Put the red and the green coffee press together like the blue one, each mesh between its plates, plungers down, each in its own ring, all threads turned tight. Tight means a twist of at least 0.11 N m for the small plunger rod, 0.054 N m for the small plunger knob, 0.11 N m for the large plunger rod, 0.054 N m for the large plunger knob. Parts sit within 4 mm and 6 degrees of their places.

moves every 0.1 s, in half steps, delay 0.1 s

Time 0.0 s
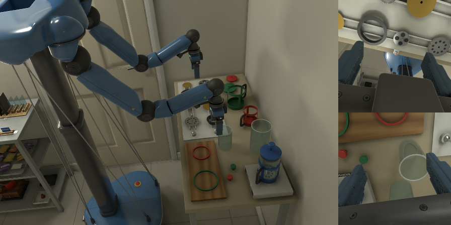C539 R527740506500600500490500599094e449695495 L511730617500600500510500401094e436697604

hold
B501501495
B505502483
R500500500 B511505466
B516507451
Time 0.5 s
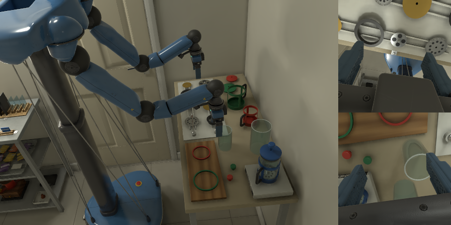C539 R526739499500600500495500600094e449695492 L516730611500600500505500400094e442697601

B519508441
L506502499 B521508436
B521508435
B519507439
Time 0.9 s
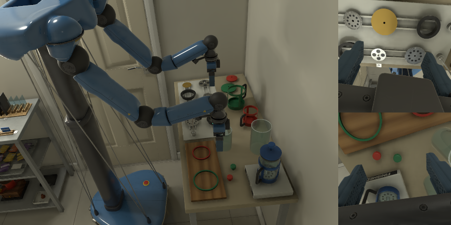C539 R526740477500600500512500599094e448695485 L535731589500600500488500401094e456697594

B516506448
B512505460
B507503475
hold
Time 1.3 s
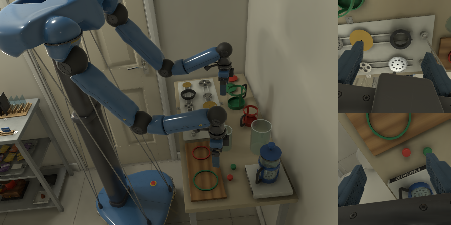C539 R521740457500600500527500596094e445695476 L547731566500600500473500404094e472697582

hold
L487512519500482500500 B500500500
L476530537500462500500
L470552550500444500500
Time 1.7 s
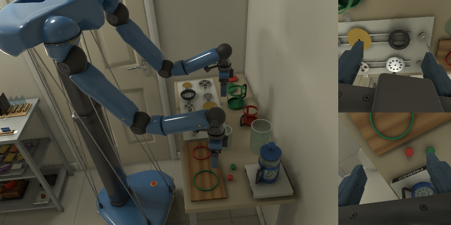C539 R521739457500600500527500596094e445695476 L544734570500600500487500401094e469699583

L468570557500432500500
L464582561500428500500
L463588564500428500500
L461590562500428498500
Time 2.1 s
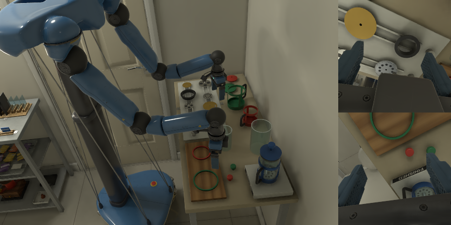C539 R521740457500600500527500596094e445695476 L537751583499600500540500408094e458705589

L462590560500428498500
L467584555500432500500
L472572548502440500500
L478554537502454500500
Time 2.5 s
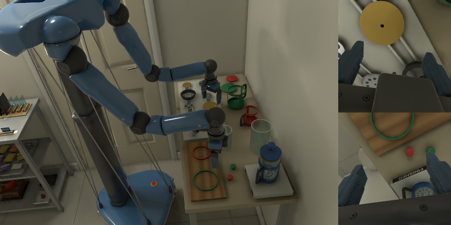C539 R521740457500600500527500596094e445695476 L529770595500600500580500440094e449708593

L486536525500468500500
L492518512500484500500
hold
hold
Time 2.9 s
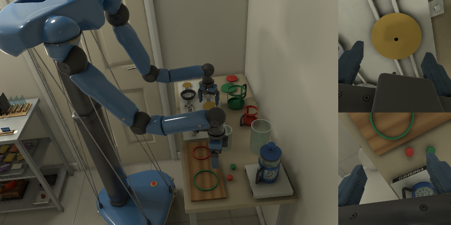C539 R521740457500600500527500596094e445695476 L527775599500600500588500453094e448709594

L500498500
L500502502
L506514509
L509526515
L506528513
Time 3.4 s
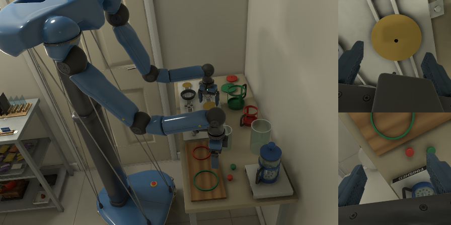C539 R521740457500600500527500596094e445695476 L528777600500600500588500452094e449709594

L503522508
L502520502
L500518500
L498510500
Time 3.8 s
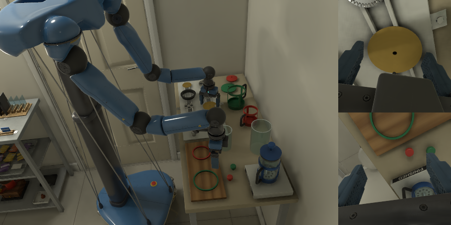C539 R521740457500600500527500596094e445695476 L529783601500600500588500452094e451708594

L498504500
hold
L500500500500500500497
hold
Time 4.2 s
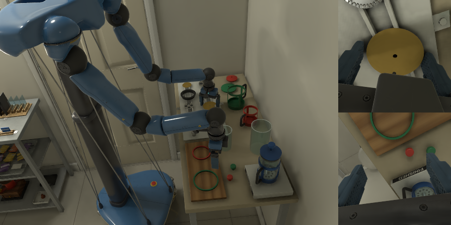C539 R521740457500600500527500596094e445695476 L528784601500600500588500452094e451708594

hold
L500498500500500500497
hold
L500498500500500500497
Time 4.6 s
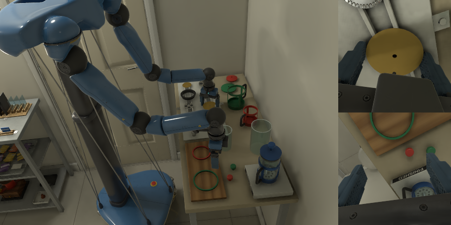C539 R521740457500600500527500596094e445695476 L529784601500600500588500452088e451708594

hold
L500500500500500500497
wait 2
L498496500
L498478500
L500460500
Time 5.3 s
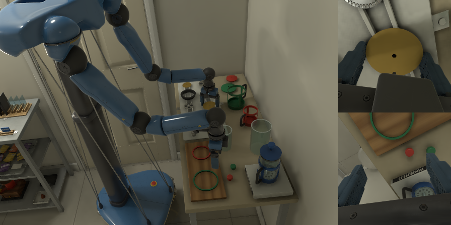C539 R521740457500600500527500596094e445695476 L528783601500600500588500452086e450708594

L500456500
L500464500
L500480500
hold
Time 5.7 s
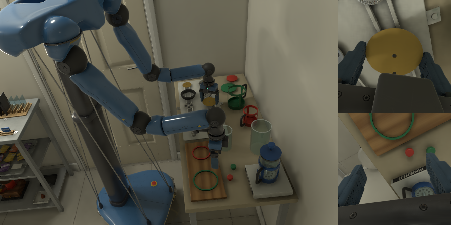C539 R521740457500600500527500596094e445695476 L529774601500600500588500452086e449708594

hold
hold
L496498531500492500500
L490498567500484500500
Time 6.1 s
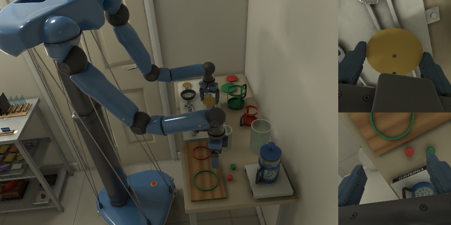C539 R521740457500600500527500596094e445695476 L528774604500600500589500454086e449708595

L486500592500478500500
L483500607500474500500
L482500615502472500500
L484500615502472500500
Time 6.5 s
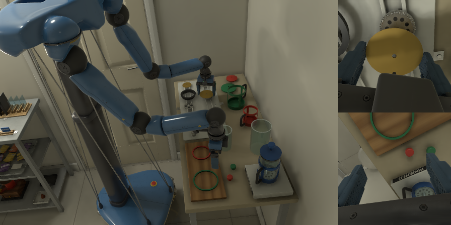C539 R521740457500600500527500596094e445695476 L525774627500600500596500472086e449708601

L484500613502474500500
L484500611502474500500
L485500606500474500500
L486498600500476500500
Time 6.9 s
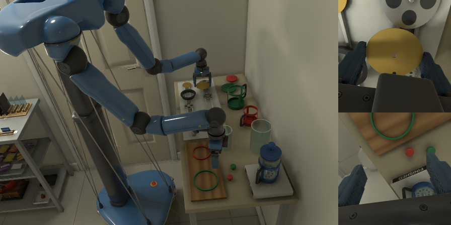C539 R521740457500600500527500596094e445695476 L521774651500600500600500492086e453705611

L488498577502482500500
L492500554502488500500
L495500527
L499498506500498500500
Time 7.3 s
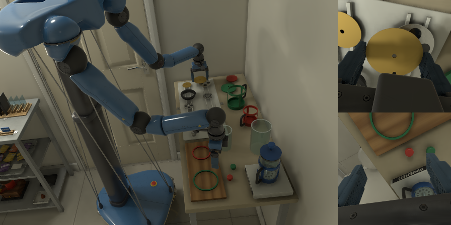C539 R521740457500600500527500596094e445695476 L519774664500600500600500502086e456703617

L500498498
hold
hold
hold
L526508499
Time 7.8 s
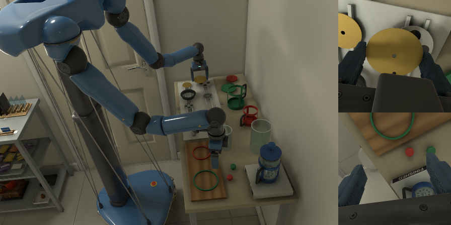C539 R521740457500600500527500596094e445695476 L519774664500600500600500502086e456703617

L547514500
L538514499
L518514499
L506512499
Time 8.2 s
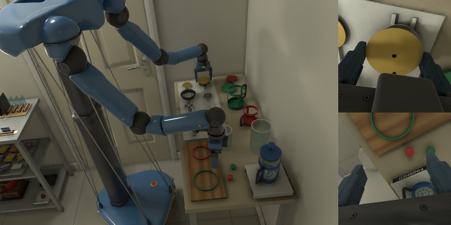C539 R521740457500600500527500596094e445695476 L526777664500600500600500502086e463698620

L500510500
L498510500
L498512500
L500516500
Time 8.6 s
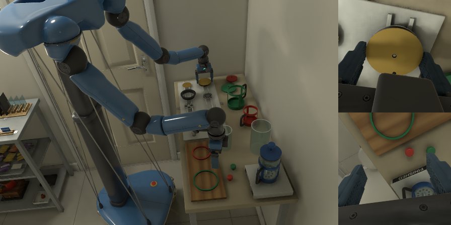C539 R521740457500600500527500596094e445695476 L527780664500600500600500502086e464697621

L502518500
L500512500
hold
L498500500
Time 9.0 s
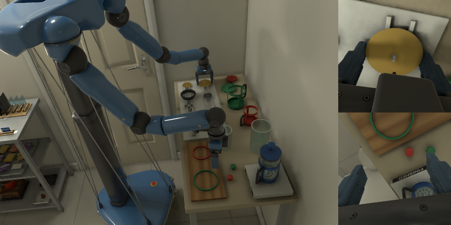C539 R521740457500600500527500596094e445695476 L527783664500600500600500502086e465697621

hold
L500500500500500500508
hold
hold
hold
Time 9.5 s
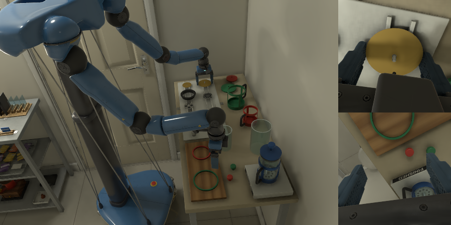C539 R521740457500600500527500596094e445695476 L527783664500600500600500502086e465697621

hold
L498500500
L498496500
L496472501500498500500
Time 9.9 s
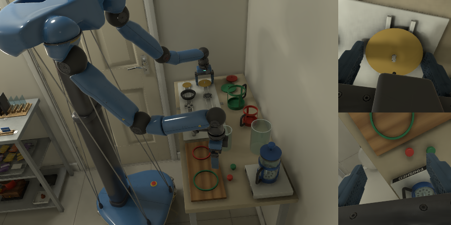C539 R521740457500600500527500596094e445695476 L527783664500600500600500502094e464697621

L486448501500496500497
L451450497500492500500
L414468495500486500500
L395490495500482500500
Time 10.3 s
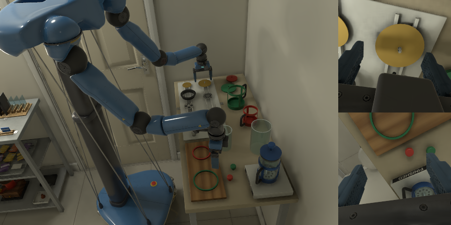C539 R521740457500600500527500596094e445695476 L519774663500600500600500507094e453704615

L395506495500484500500
L414510495500486502497
L438506497498490502500
L469504498500494502497
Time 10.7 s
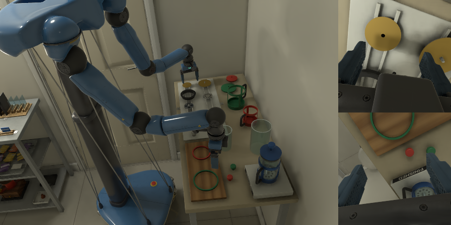C539 R521739457500600500527500596094e445695476 L499774662500600500598499519088e439710608

L492502499500498500500
L500500500
hold
L498502502
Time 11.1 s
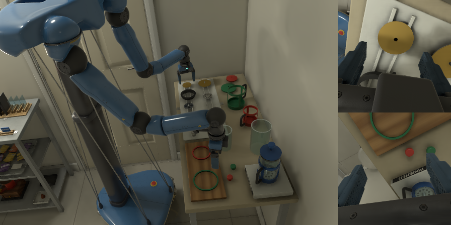C539 R521740457500600500527500596094e445695476 L497775662501600500598499520085e438710607

L498514509
L497528515500500500497
L498530513
L499524508
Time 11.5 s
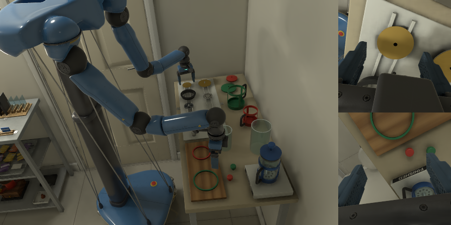C539 R521740457500600500527500596094e445695476 L496779664500600500598500520085e440709609

L501522504
L500520500
L500510498500500500497
hold
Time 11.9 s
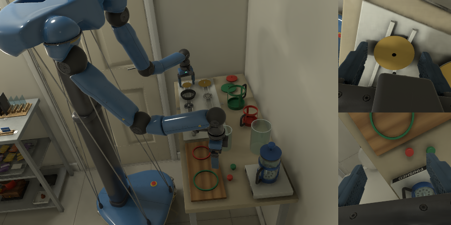C539 R521740457500600500527500596094e445695476 L496784665500600500598500520079e440709610

L500500500500500500497
hold
L498500500500500500497
hold
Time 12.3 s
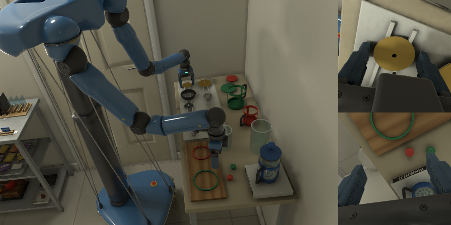C539 R521740457500600500527500596094e445695476 L496784665500600500598500520073e440709610

L500498500500500500497
hold
L500500500500500500497
hold
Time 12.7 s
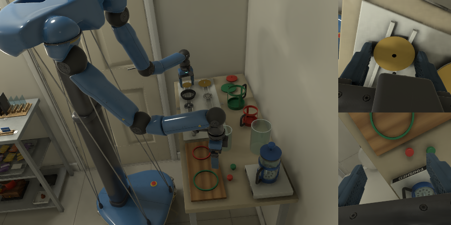C539 R521740457500600500527500596094e445695476 L496784665500600500598500520067e440709610

L500500500500500500497
hold
L500498500500500500497
hold
L498500500500500500497
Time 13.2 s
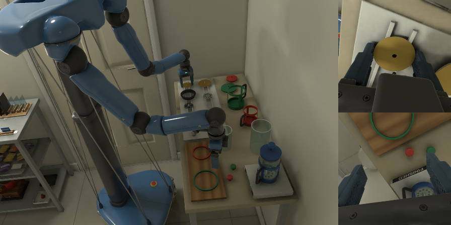C539 R521740457500600500527500596094e445695476 L496784665500600500598500520063e440709610

L498496500
L500478500
L500460500
L500458500
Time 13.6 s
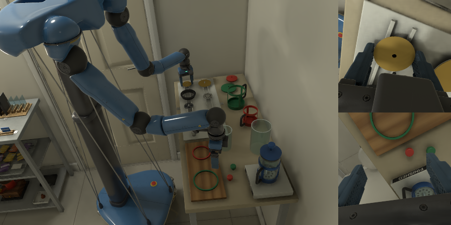C539 R521740457500600500527500596094e445695476 L496779665500600500598500520063e440709609

L500464500
L500478500
hold
hold
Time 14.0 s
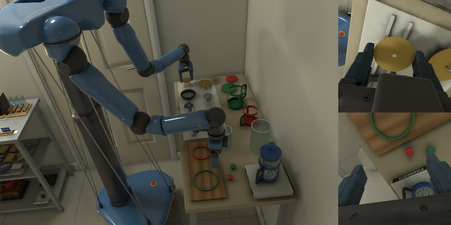C539 R521740457500600500527500596094e445695476 L496774665500600500598500520063e439709609

L500498467500512500500
L502494431500524500500
L502490402500532500500
L504486387500538500500
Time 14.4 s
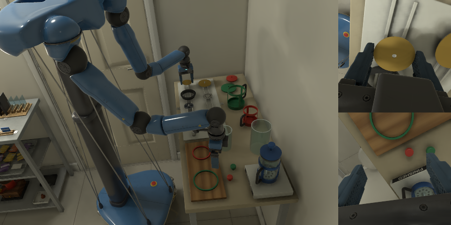C539 R521740457500600500527500596094e445695476 L497773652500600500600500505063e434711602

L503488382500540500500
L503494384498538500500
L502502388498536500500
L502510398498536500500
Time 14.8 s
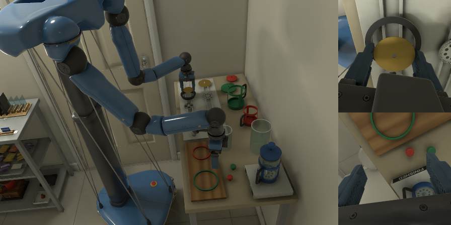C539 R521740457500600500527500596094e445695476 L498771626500600500597500475063e425713593

L502516420498528500500
L502516445498520500500
L501510471
L501504492
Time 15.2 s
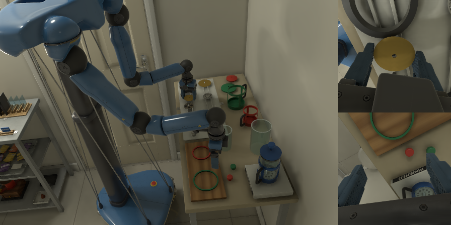C539 R521740457500600500527500596094e445695476 L498774613499600500592501460063e422713592

hold
hold
L494506477
L488514455
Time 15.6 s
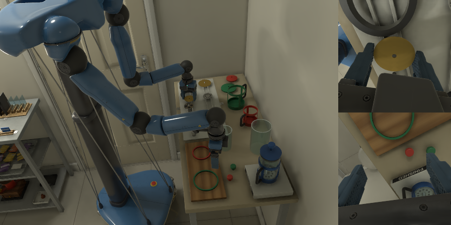C539 R521740457500600500527500596094e445695476 L498775611499600499592500461063e421713592

L489516463
L495514483
L499512494
L500512500
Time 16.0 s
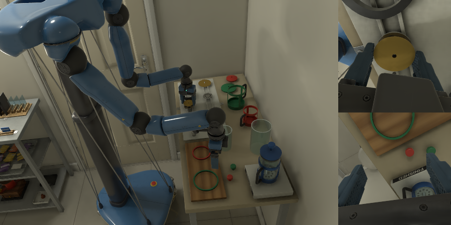C539 R521740457500600500527500596094e445695476 L496778606499600500592500461063e418713591

L500512502
L500514500
L500516500
L500516500
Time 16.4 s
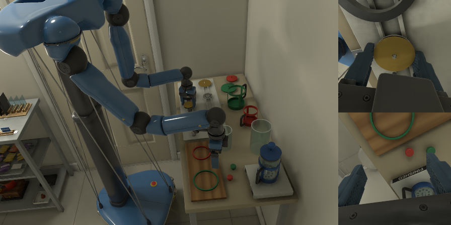C539 R521740457500600500527500596094e445695476 L496782606499600499592500461063e419713591

L500510500
hold
hold
L498504500500502500500
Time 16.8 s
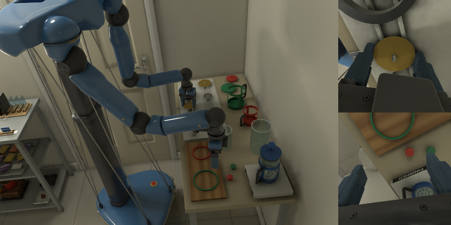C539 R521740457500600500527500596094e445695476 L496783606500600499592500461063e419713591

hold
hold
L498502500500500502512
hold
hold
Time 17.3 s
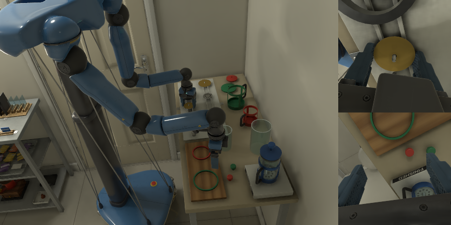C539 R521740457500600500527500596094e445695476 L496783606500600499592500460063e419713591

hold
hold
L500500500
L500496500
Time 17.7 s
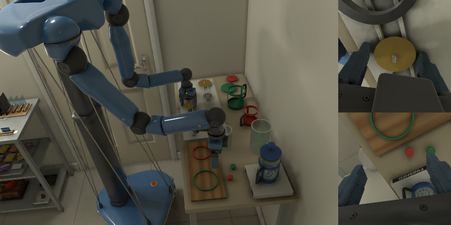C539 R521740457500600500527500596094e445695476 L496783606499600499592500460075e419713591

L500474500
L507452503
L530452517500496500500
L557464534500494500505
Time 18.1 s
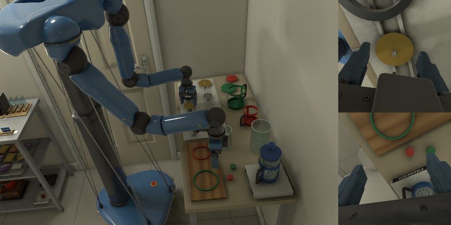C539 R521740457500600500527500596094e445695476 L497776607500600499592500460075e421713592

L577480545500494500500
L589494551502494500500
L589502551502494500500
L580506546500494500500
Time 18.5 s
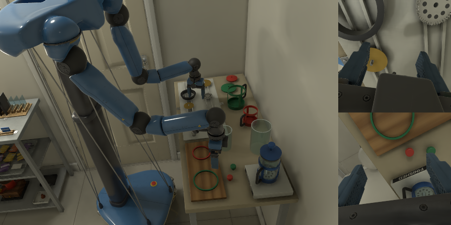C539 R521740457500600500527500596094e445695476 L512773615500600500593500464076e435712595

L559504536500494500500
L541500523502496498500
L520498511
L505498503
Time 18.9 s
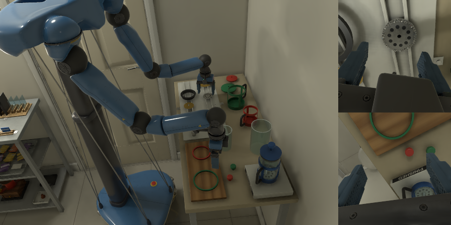C539 R521740457500600500527500596094e445695476 L527774624500600500595500468080e451707601

hold
hold
L502514510
L505530517500500500495
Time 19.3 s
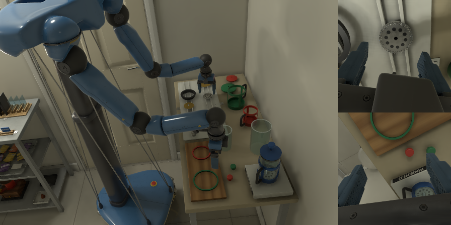C539 R521740457500600500527500596094e445695476 L527774624500600500595500468080e451707601

L504530513
L501524508
L501522504
L500520500500500500495
